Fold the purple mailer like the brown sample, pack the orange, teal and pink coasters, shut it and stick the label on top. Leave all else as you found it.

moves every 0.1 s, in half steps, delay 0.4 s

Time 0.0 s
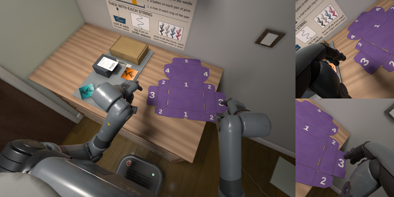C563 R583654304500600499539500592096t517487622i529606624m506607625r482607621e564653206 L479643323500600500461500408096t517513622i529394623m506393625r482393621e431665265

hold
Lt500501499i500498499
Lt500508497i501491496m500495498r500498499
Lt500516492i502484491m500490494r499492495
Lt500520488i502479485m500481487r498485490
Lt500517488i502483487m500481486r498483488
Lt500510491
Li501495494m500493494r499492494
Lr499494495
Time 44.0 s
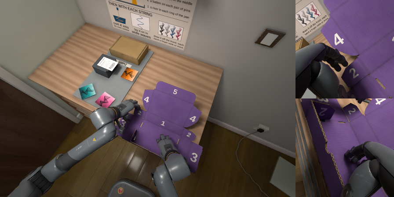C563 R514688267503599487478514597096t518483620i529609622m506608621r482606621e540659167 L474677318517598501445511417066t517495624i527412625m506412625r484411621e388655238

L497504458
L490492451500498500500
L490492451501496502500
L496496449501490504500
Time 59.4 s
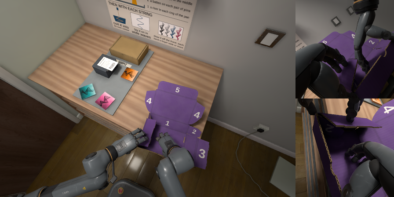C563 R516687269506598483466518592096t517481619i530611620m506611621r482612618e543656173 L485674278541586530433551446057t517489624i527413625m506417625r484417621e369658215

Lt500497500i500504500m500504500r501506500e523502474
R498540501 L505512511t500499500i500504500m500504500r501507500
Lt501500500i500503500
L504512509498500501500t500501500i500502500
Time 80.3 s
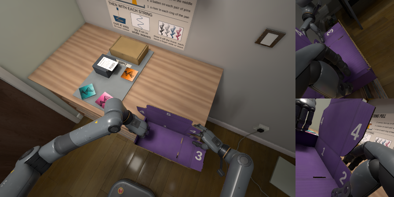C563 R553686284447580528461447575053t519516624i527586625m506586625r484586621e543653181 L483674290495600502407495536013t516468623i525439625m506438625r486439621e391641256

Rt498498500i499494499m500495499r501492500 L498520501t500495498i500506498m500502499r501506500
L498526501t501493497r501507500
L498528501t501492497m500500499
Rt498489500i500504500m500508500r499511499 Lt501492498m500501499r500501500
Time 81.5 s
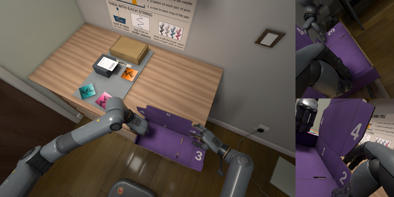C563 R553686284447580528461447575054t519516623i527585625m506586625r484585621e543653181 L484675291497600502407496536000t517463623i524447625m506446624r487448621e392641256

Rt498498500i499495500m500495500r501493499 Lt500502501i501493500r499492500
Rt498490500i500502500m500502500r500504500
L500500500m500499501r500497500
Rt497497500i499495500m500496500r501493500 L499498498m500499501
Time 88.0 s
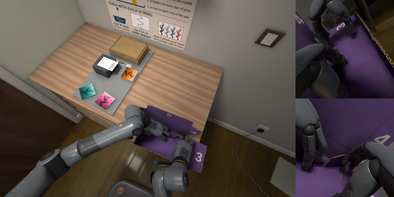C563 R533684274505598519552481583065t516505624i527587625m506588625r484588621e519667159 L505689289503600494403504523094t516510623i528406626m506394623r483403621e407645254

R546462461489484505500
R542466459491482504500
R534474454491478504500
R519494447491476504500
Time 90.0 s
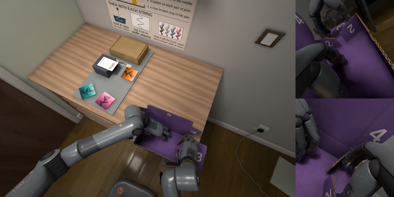C563 R537684271498600507549495587065t516506624i527587625m506587625r484587621e526665161 L505689290503600494403504523093t516510623i528406626m506394623r483403621e407645254

R535466508514490492500t500495500
R553456499517486493500i500502500m500501500
R554456494513484498500t500496500i500502500
R544466494510486500500m500501500
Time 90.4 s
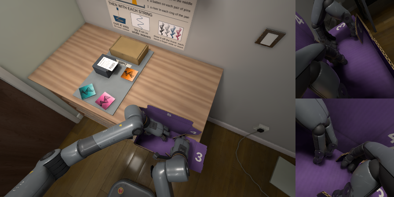C563 R528687271493600499552505586054t517514624i527583625m506586625r484588621e522665166 L505689290503600494403504523093t516510623i528406626m506393623r483403621e407645254

R530480498507490500500
R517494503t500497500i500501500m500501500
Rt500498500i500501500
hold
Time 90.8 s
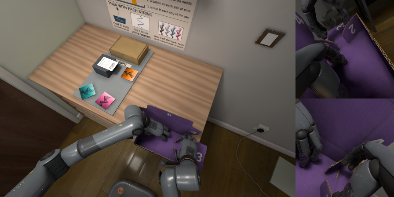C563 R537677271496600509543494590061t517509624i527586625m506587624r484588621e528664162 L505689290503600494403504523093t516510623i528406626m506393623r483403621e407645254

hold
hold
hold
hold
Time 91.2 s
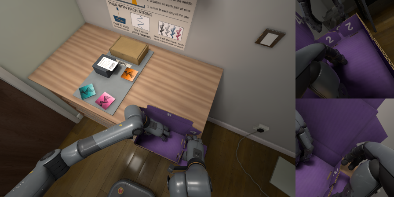C563 R541674270496599512539490591065t517506624i527587625m506588624r484588621e530664160 L505689290503600494403504523093t516510623i528406626m506393623r483403621e407645254

Re479508505
hold
hold
hold
R518514466502496499500t500494500i501505500m500505500r500505500
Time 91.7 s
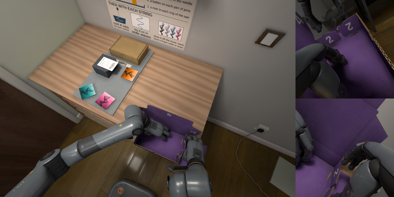C563 R541674270496599512539490591065t517506624i527587625m506588624r484588621e530664160 L505689290503600494403504523093t516510623i528406626m506393623r483403621e407645254

R529522426504494499500t500497500i500503500m500503500r500502500 L491542504
R533526407507492500500t500492500i501508500m500508500r499507500
R530526406507490500500t500497500i500503500m500503500r500502500 L491540504
R528532410506490498500t500493500i501507500m500507500r499507500
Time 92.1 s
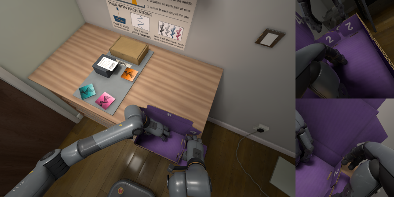C563 R541674270496599512539490591065t517506624i527587625m506588624r484588621e527664160 L505689290503600494403504523093t516510623i528406626m506394623r483403621e407645254

R524536415507492500500t500497500i500502500m500503500r500503500 L491538504
R518544421510494500500t500493499i501507499m500508500r499508500
R513552428513496501500t500497500i500503500m500503500r500503500
R509560435516498501500t501493499i501506500m500508500r499507500
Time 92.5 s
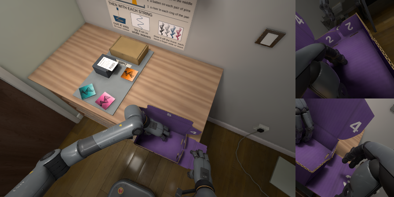C563 R546678251495598517534485593079t516499624i528594625m506594624r483594621e525662137 L505689290502600494403504523093t516509623i528406626m506393623r483403621e407645254

R508566445516498501500t501499500i500501500m500501500r500501500
R509570464514500500500t501495499i501505499m500506500r499506500
R511572485513500501500t500499500i500501500m500501500r500501500
R512564506510500500500t500493497i501509496m500507498r499507498
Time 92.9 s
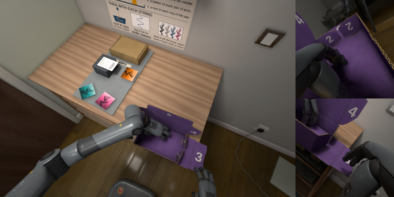C563 R550686233495597525529477593091t516493623i528600625m506601625r483601621e518653115 L505689290502600494403504523092t516509623i528406626m506393623r483403621e407645254

R516548523507500500500t500489495i501512494m500510495r499510495
R518528536504498499500t500488494i502514492m500512493
R519504545t500501501i500501500m500499501r500499500
R515478536500494500500t500499499i500501499m500501500r500501499e527508518
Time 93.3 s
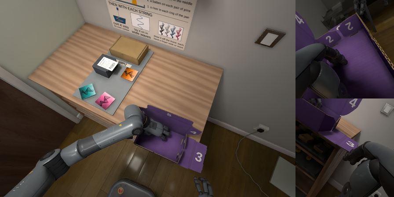C563 R551700224494593536528467590096t517489622i529602625m506605625r482606621e514646105 L505689290502600494403504522091t516508623i528407626m506394623r483403621e407645254

R508460521498490501500t500494497i500499500r500501499e539488500
R504452512497486500500t500497497m500503498e550472492
R502452513499484498500t500501500i500501500m500499500r500500501e558466492
R501458516499480498500m500499501r500499501e568460496
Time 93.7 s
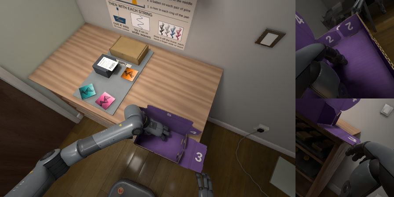C563 R554706230494591540527463589096t517479618i530615618m506615619r481614617e519649110 L505689290502600494403504522091t516508623i528407626m506394623r483403621e407645254

R501466519499476498500t500501500m500497501r500498501
R499472520498476497500t500502501m500500501r500497501
R498476521497474495500t500506502i500499500m500499500r500496502
R496478522497472495500t500510503i500496501m500498500
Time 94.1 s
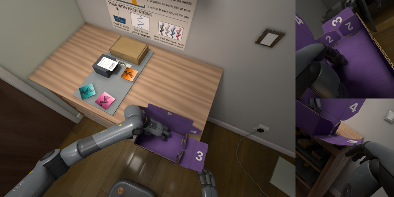C563 R555696232491592539518463591096t517478617i530612620m506615620r481615617e529645109 L505689290502600494403504522091t516508623i528407626m506394623r483403621e407645254

R496480525498472497500t500510503m500497500r500496502
R497484527497472495500t500511503i500495502m500497501
R495486528497472495500t500505502i500498501r500498501
R495488531495470496500t500505502i500498501m500498501
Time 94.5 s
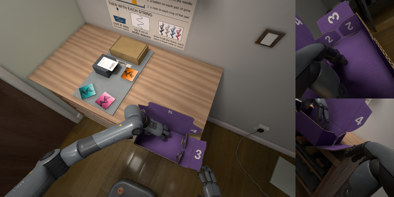C563 R554689234487592536501464593096t517482619i530610621m506613621r482611618e545634111 L505689290502600494403504522091t516508623i528407626m506394623r483403621e407645254

R495490531495470496500t500505502i500496502m500495502r500496501
R492492530497472495500t500508503i500495503m500494503
R491496528497474495500t500504502i500497502m500496502r500495500
R490498531497474495500t500494499i500501500m500496501
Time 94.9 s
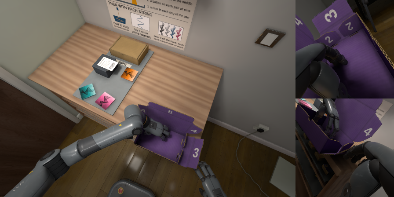C563 R553685238484593532480465592096t517494622i529604623m506610622r482608620e561621118 L505689290502600494403504522091t516508623i528407626m506394623r483403621e407645254

R491498533498476497500t500494499i500501499r500498500
R490500531498476497500t500497499i500503499m500501500r500498500
R490500531499476496500t500506501i500501500m500499500r500496500
R491502528501478494500t500512502i500499500m500498500
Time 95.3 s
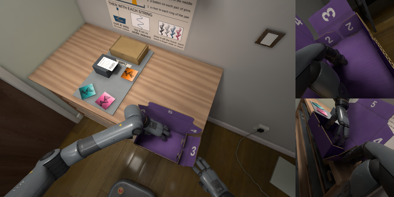C563 R551683243481595526460468586086t517499625i528599626m506604625r482604621e566620127 L505689290502600494403504522091t516508623i528407626m506394623r483403621e407645254

R491500528502480496500r500497500
R492498527502480499500t500510501i500498500m500498500
R496494525502480499500t500504500i500501500
R498490521503484500500t500505500i500499500m500499500r500499500
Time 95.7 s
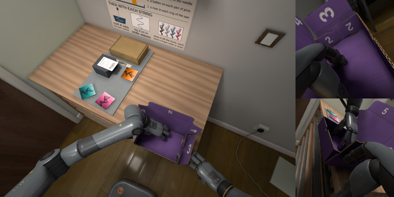C563 R548682248480596522443471577088t517495624i528596627m506603625r483600621e568624136 L505689290502600494403504522091t516508623i528407626m506394623r483403621e407645254

R497486519502486503500t500501499i500500499r500498500
R492484520502486503500t500503499i500500499m500499500
R489484520502486503500t500500499r500498500
R485488520500486503500t500504499i500500499m500498499r500497500
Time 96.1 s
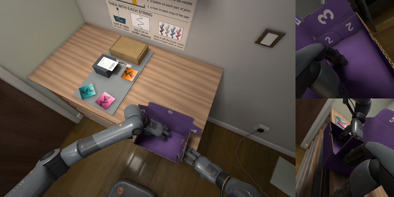C563 R546680253479595521432470567071t517508626i528593627m506599625r483598621e569627143 L505689290502600494403504522091t516508623i528407626m506394623r483403621e407645254

R482490523498488501500t500503499m500499500r500495500
R479494522497490500500t500507499i500500499m500498500r501494500
R478496520497492495500t500506499i500500499m500497500r501493500
R479502519495492493500t500507499i500497499m500495500
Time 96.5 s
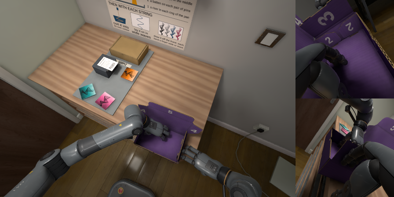C563 R545676256475595521426468559064t518511625i527587627m506595625r483596621e569629148 L505689290502600494403504522091t516508623i528407626m506394623r483403621e407645254

R479504519493492493500t499492500i501506499m500496500r500496500
R481508518491494491500i501509499m500498500
R484510516493494490500t499493500i501509500m500497501r500496500
R488512514493496490500t500498499i501510500m500499500r500497500 L492538503
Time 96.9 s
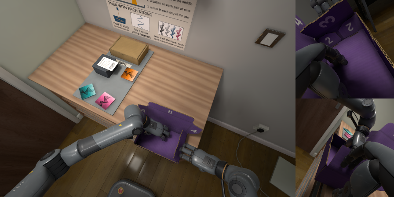C563 R541674258475595518421469553051t518516624i527580626m506588625r484589621e569629153 L505689290502600494403504522091t516508623i528407626m506394623r483403621e407645254

R492512513493496490500i501509500r500498500
Rm500501500
Ri501506500
hold
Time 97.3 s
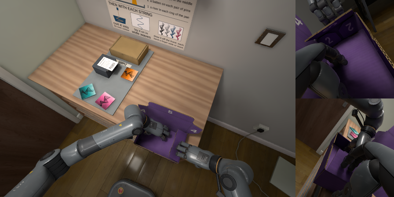C563 R538674261480597513416476549055t517510624i527580624m506583624r484585621e570628158 L505689290502600494403504522091t516508623i528407626m506394623r483403621e407645254

Ri500503500
R502508506t500502501i500498501m500499500r500498500
R500510507497500495500t500504501
R496512508494498492500t500508500i500495501m500498500r500497500
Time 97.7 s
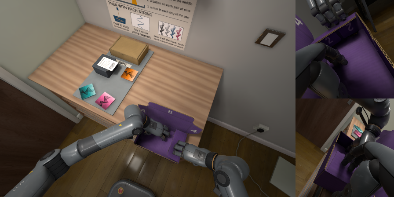C563 R536675261484598510414481548057t517511623i527586624m506583625r484583621e570628161 L505689290502600494403504522091t516508623i528407626m506394623r483403621e407644254

R496512508493496490500t501512499i499492500m500497500
R496512508493496490500t501511498i499492499m500497499r500496500
R497514509493496490500t501512498i499490499m500495499
R497514509492496489500t500507499m500494499r500496500
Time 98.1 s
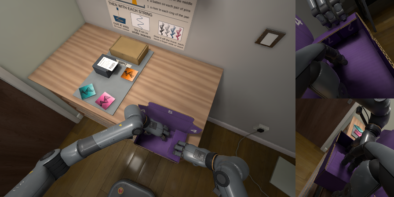C563 R536675261485598509414482548056t517512624i527586625m506582625r484582621e570628161 L505689290502600494403504522091t516508623i528407626m506394623r483403621e407644254

R497514509493496486500t500508499i499492499m500494500
R495514511493496486500t500504499m500495500r500496500
R494516509493496486500t500505499i500494499m500496500
R496520508491498484500t499491502i500501501m500501502r500499500
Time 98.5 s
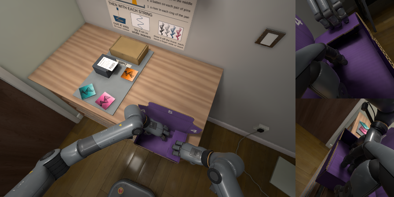C563 R535676262492600505412490546038t518525622i526579624m506578624r485578621e571627164 L505689290502600494403504522091t516508623i528407626m506394623r483403621e407644254

R497522507490498485500t499493502m500503502r500495500
R499524508490500485500t500499501i500500501m500502502
R499524508491500484500t500496501i500499500m500501502r500498500
R499520508491500484500t500498500i500496500m500501501r500499500
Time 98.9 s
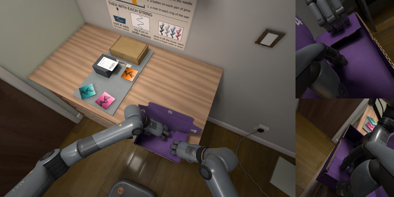C563 R534677263502600500410501544024t518532621i526572624m506571623r485574621e571627168 L505689290502600494403504522090t516508623i528407626m506394623r483403621e407644254

R497518507490500485500t500501500i500499500r500497500
R500520507490500485500t500506499i500498500m500499500
R502520506493500486500
R502520506493500486500
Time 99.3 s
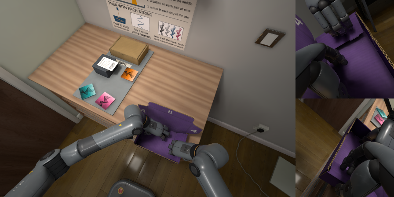C563 R533680263513599495411514543029t517527623i526572625m506573624r485570621e570627173 L505689290502600494403504522090t516508623i528407626m506394623r483403621e407644254

R502520506491502484500
R502518506490502482500t501505499i500498499m500498499
R502514506492500489500t501506499i500497499m500498500
R503512505t501507499
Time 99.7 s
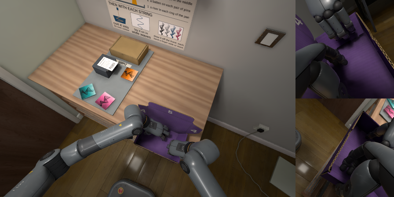C563 R532683263524597490413526542028t517527623i526570625m506572624r486568621e569627177 L505689290502600494403504522090t516508623i528407626m506394623r483403621e407644254

Rt501508499i500498500r500499500
R503508505t501509498i500497500m500498500
Rt501510498i500496500m500497500
Rt501511497i500495499m500496499r500498500
